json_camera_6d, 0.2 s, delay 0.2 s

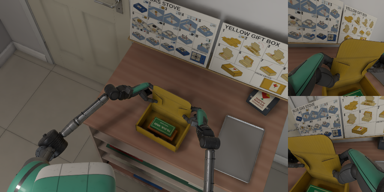R 186 83 1447, -61 -5 79, 52 -78 35, 2, tips 12 40 122, 23 57 124, 6 57 123, -10 43 56, -22 42 51. L 58 18 1485, 71 61 37, -50 79 -35, 2, tips 14 -41 122, 23 -58 124, 6 -57 124, -10 -43 56, -22 -42 51. Base. Camera 1437, -2 -49 -87
{"right": {"position": [0.186, 0.083, 1.447], "rotation": [-0.593, -0.628, -0.505, 0.521, -0.777, 0.354], "gripper": 0.002, "thumb": [0.012, 0.040, 0.122], "index": [0.023, 0.057, 0.124], "middle": [0.006, 0.057, 0.123], "ring": [-0.010, 0.043, 0.056], "little": [-0.022, 0.042, 0.051]}, "left": {"position": [0.058, 0.018, 1.485], "rotation": [0.501, -0.063, -0.863, -0.501, 0.792, -0.349], "gripper": 0.002, "thumb": [0.014, -0.041, 0.122], "index": [0.023, -0.058, 0.124], "middle": [0.006, -0.057, 0.124], "ring": [-0.010, -0.043, 0.056], "little": [-0.022, -0.042, 0.051]}, "base": [0.000, 0.000, 0.000]}

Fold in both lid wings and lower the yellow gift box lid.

{"right": {"position": [0.178, 0.095, 1.444], "rotation": [-0.666, -0.402, -0.628, 0.281, -0.916, 0.287], "gripper": 0.000, "thumb": [0.013, 0.051, 0.118], "index": [0.023, 0.052, 0.123], "middle": [0.006, 0.051, 0.121], "ring": [-0.010, 0.044, 0.055], "little": [-0.021, 0.041, 0.052]}, "left": {"position": [0.053, 0.030, 1.482], "rotation": [0.312, 0.098, -0.945, -0.686, 0.712, -0.153], "gripper": 0.000, "thumb": [0.015, -0.052, 0.118], "index": [0.022, -0.052, 0.122], "middle": [0.006, -0.053, 0.122], "ring": [-0.010, -0.043, 0.056], "little": [-0.021, -0.042, 0.051]}, "base": [0.000, 0.000, 0.000]}
